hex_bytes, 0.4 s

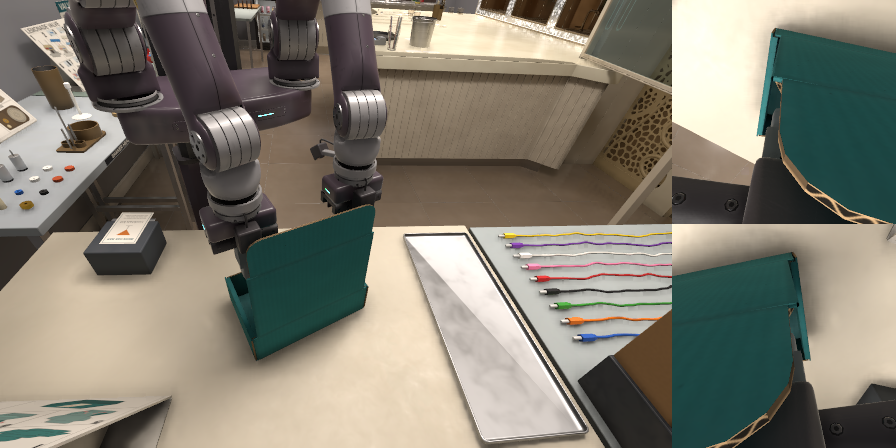R -122 388 343, -1 100 0, -86 -1 -52, 0. L 44 387 444, 0 100 1, -85 0 -52, 0. Base. Camera 581, 4 64 77, 100 -6 0

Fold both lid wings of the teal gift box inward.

7D5A0A65F800800800FF182F5458148037FC78DFF4800800800
